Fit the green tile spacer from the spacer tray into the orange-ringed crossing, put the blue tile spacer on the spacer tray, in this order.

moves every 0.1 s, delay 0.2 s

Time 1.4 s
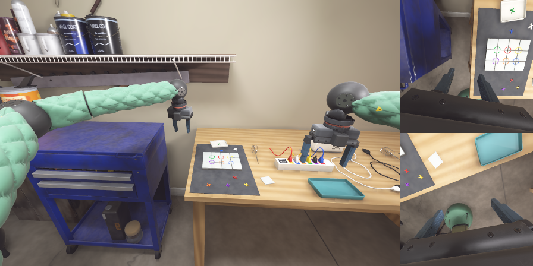C525 R604582363500600500598500482110e686544268 L484589445505599516597499474054e380541358

L536513537506502498489e548512522
L536514537506502498500e550514521
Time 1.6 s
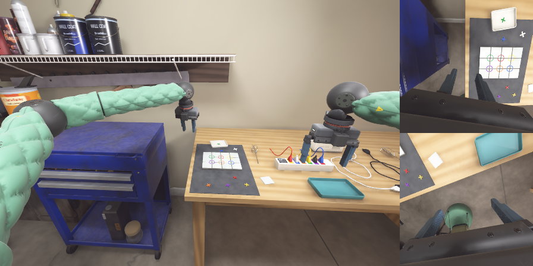C525 R604582363500600500598500482110e686544268 L490592451506598518596499472043e385541360

L536516537506502498500e551515519
L535518537506503498500e552517517
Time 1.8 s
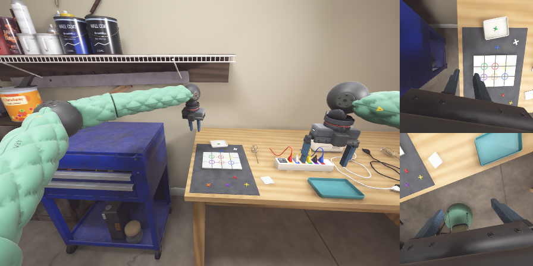C525 R604582363500600500598500482110e685544268 L500596461508597523595499470032e398544366

L534518536506503499500
L533520535506502499500
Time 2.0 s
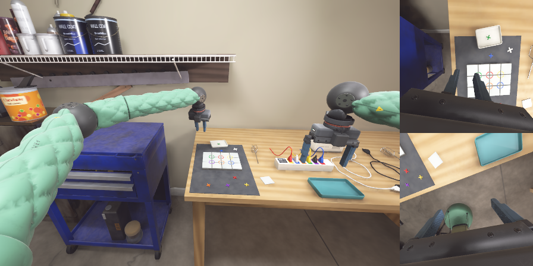C525 R604582363500600500598500482110e685544268 L508600470510596526595499468032e408546369

L534522535505501498500
L532526533504501499500
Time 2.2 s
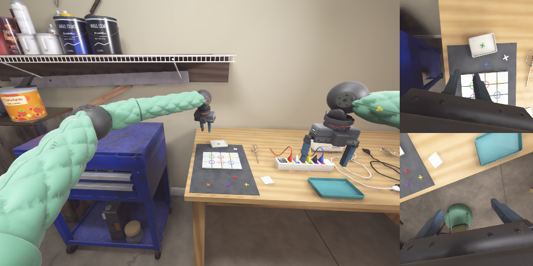C525 R603582363500600500598500482110e685544268 L515605477511595529594500466032e418550372

L530528531504501499500e567524507
L527531528503501499500e567525503
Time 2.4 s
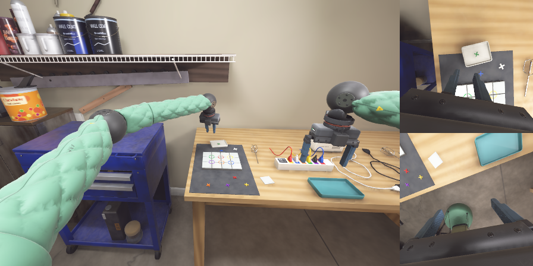C525 R603582363500600500598500482110e685544268 L522611485512594531594500466032e429554373

L521532523
L515531515
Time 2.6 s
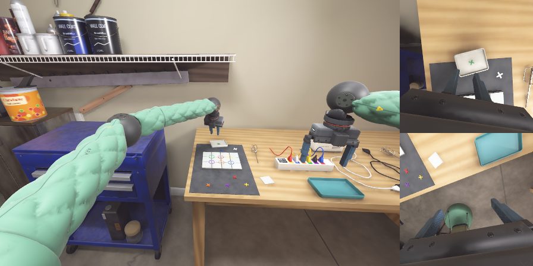C525 R603582362500600500598500482110e685544268 L529618491512594532594500465032e441558374

L508526508
L503519504
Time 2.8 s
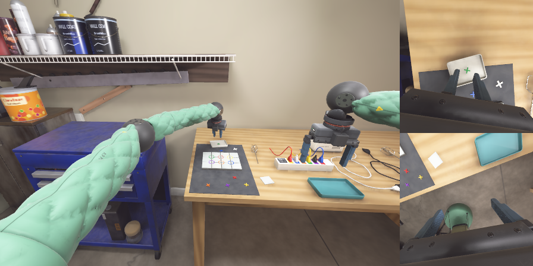C525 R603582362500600500598500482110e685544268 L532624494513594532594500465032e447561374

L499513501
L499505499501500500500
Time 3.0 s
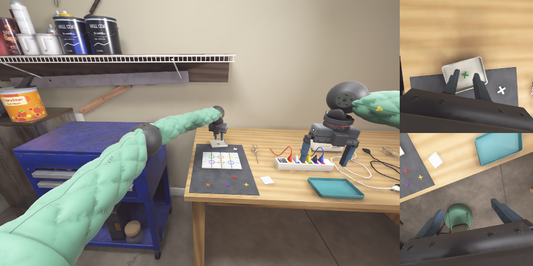C525 R603582362500600500598500482110e685544268 L534630496513594533594500465032e454567373

L499501498
hold
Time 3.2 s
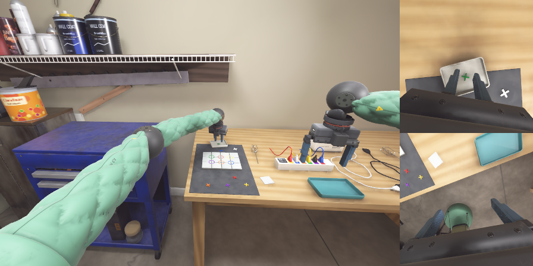C525 R603582362500600500598500482110e685544268 L534632497513594533594500465032e454568373

hold
hold
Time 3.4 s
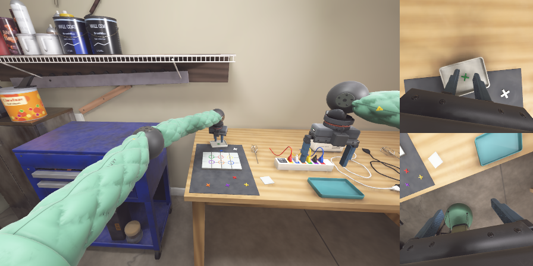C525 R603582362500600500598500482110e685544268 L534633497512593533594500465032e454568373

L498500497
L498503496500500500495
R499498499 L498504497
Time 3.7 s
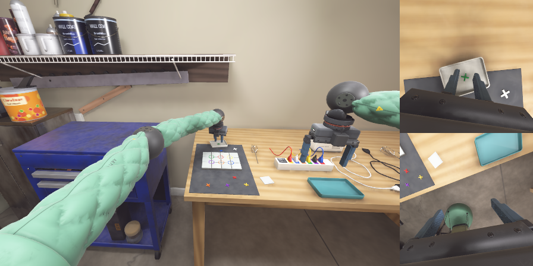C525 R603582362500600500598500482110e685544268 L534633497512593533594500465032e454568373

L499504498500499500500
L499503498
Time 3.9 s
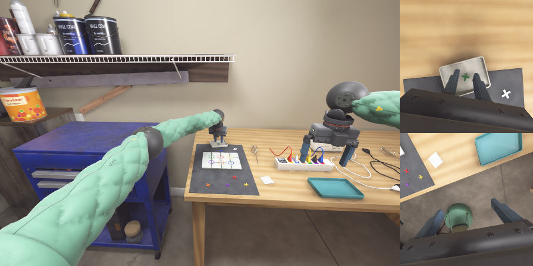C525 R603582362500600500598500482110e685544268 L534634496512593533594500465032e454569373

L498502497
L498500498
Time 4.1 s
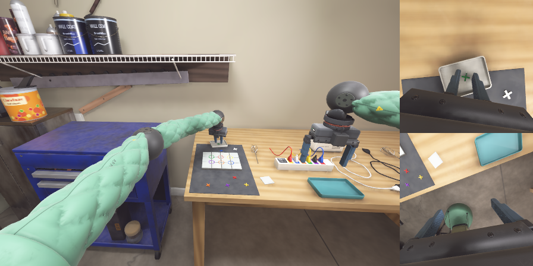C525 R603582362500600500598500482110e685544268 L534635496512594533594500466027e454569373

hold
hold
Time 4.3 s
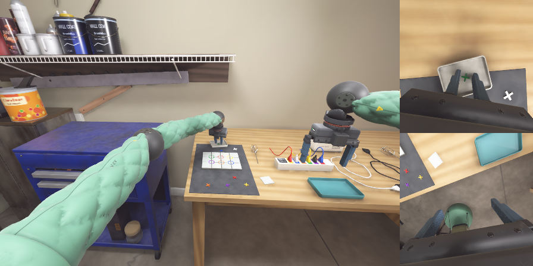C525 R603582362500600500598500482110e685544268 L533636496512594533594500466027e454570373

L498497498501500500493
hold
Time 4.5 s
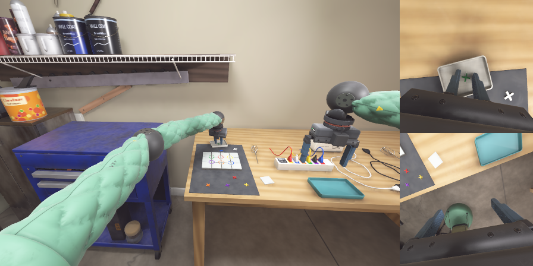C525 R603582362500600500598500482110e685544268 L534636496512594533594500466027e454570373

hold
L499498498500500500493
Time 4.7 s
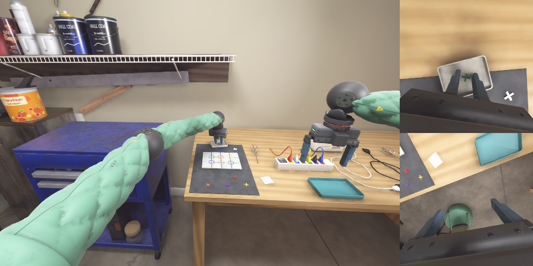C525 R603582362500600500598500482110e685544268 L533636496512593534594501466027e453570373

hold
hold
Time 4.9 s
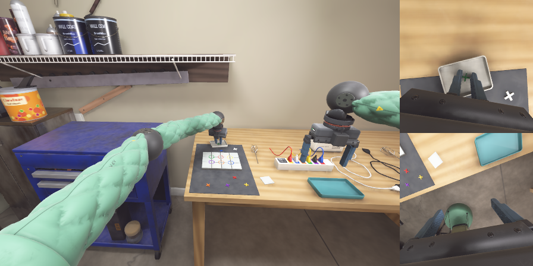C525 R603582362500600500598500482110e685544268 L534636496512593534594500466020e454570373

L499498498500500499493
L499498498500500499504
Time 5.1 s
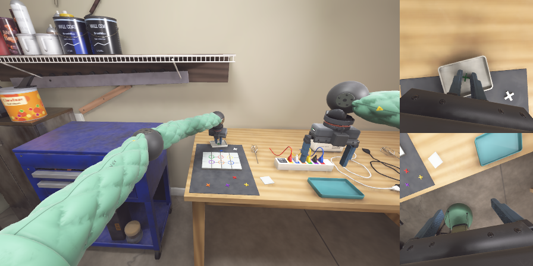C525 R603582362500600500598500482110e685544268 L534636496512593534594501466019e454570373

hold
hold
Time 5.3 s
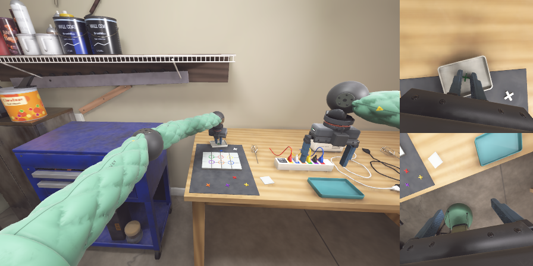C525 R603582362500600500598500482110e685544268 L534636496513593534594500466019e453570373

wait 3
L498492497
L498485494
L498476485500499500500e498489502
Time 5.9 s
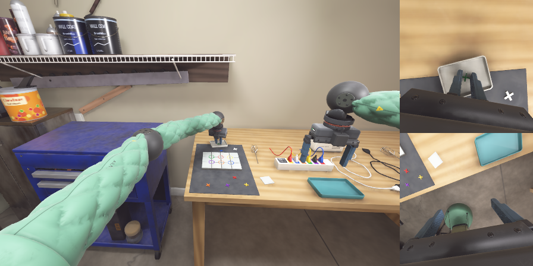C525 R603582362500600500598500482110e685544268 L534636496512593534594500466019e453570373

R498498499 L498471475500498500500
L497471462500496500500
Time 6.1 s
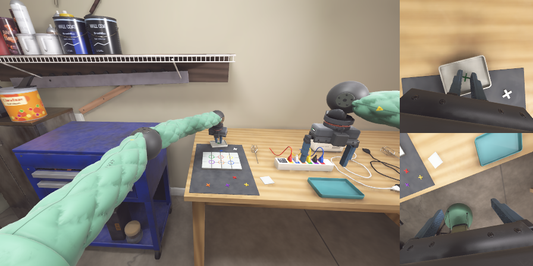C525 R603582362500600500598500482110e685544268 L534632494512593534594500466019e448566374

L496478451499494500500
L497485446499493500500e469489498
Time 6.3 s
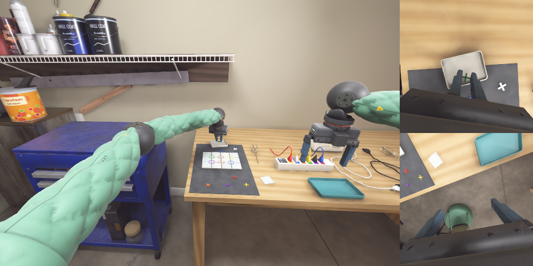C525 R603582362500600500598500482110e685544268 L533626488511593535595501468019e439561374

L497492444499492500500e474491498
L497498445499492500500e478494497
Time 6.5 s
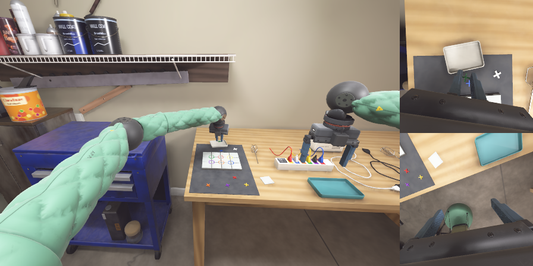C525 R603582362500600500598500482110e685544268 L533622477509593535596500473019e430557374

L497503445499492500500e481499497
L497509449499492500500e487502498
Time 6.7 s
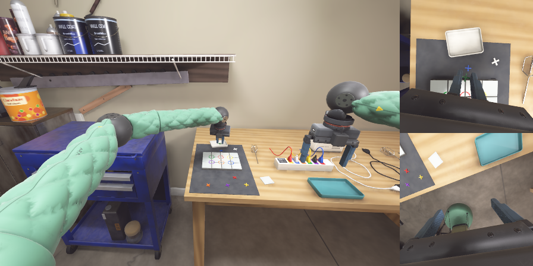C525 R603582363500600500598500482110e685544268 L532622465507593536598501479019e423555373

R499497499 L497513455499492500500
L497517467499493500500
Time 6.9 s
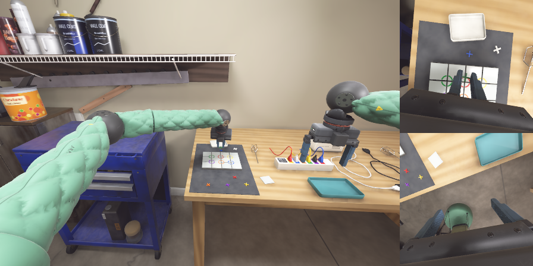C525 R603582363500600500598500482110e685544268 L532622454505593536599501485019e418553372

L498519477499495500500
L499516487499497500500
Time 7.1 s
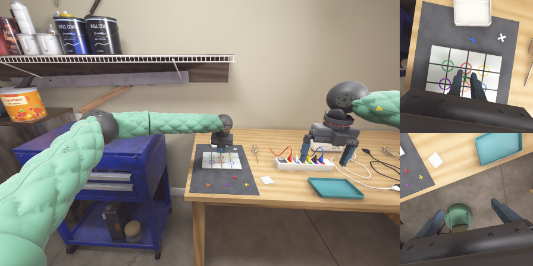C525 R603582363500600500598500482110e685544268 L531626445503593536600501490019e416554372

L499510494
L499504498
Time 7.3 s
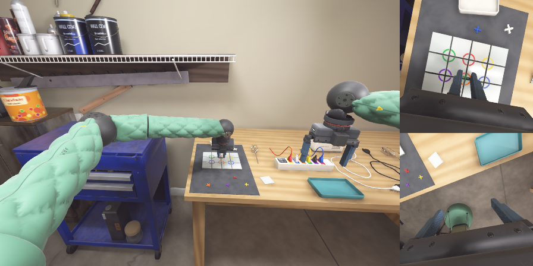C525 R603582363500600500598500482110e685544268 L531630441502593536600501494019e415556372

hold
hold
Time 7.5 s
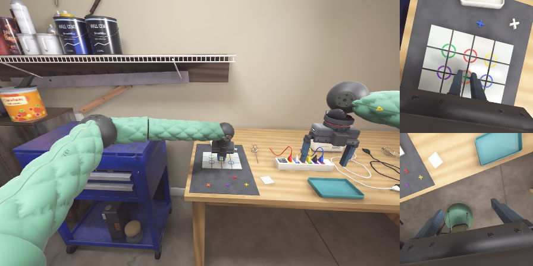C525 R603582363500600500598500482110e685544268 L531632441502594535600501494019e415557372

hold
hold
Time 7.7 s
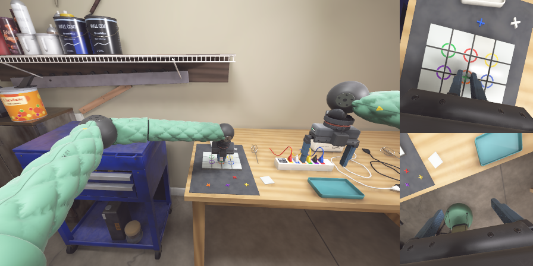C525 R603582363500600500598500482110e685544268 L531632441502594535600501494019e415557372

L499498499
L498497498
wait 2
